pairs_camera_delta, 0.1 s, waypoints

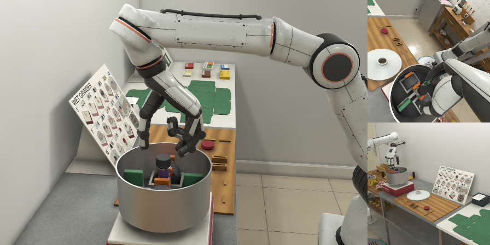R -48 53 1019, -26 91 33, 93 14 35, 69, tips 21 21 176, 34 112 178, 9 112 178, -14 57 94, -31 56 85. Base. Camera 1541, 1 -91 -41

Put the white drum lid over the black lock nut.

position x=-1 y=-10 z=-2 rotation rx=+0.0 ry=-12.0 rz=-5.5 grip=-1 thumb thumb_x=+0 thumb_y=+1 thumb_z=+0 index index_x=+0 index_y=-1 index_z=+0 middle middle_x=+0 middle_y=-1 middle_z=+0 ring ring_x=+0 ring_y=+1 ring_z=-1 little little_x=+0 little_y=+0 little_z=+0 | base forward=+0 left=+0 turn_left=+0.0
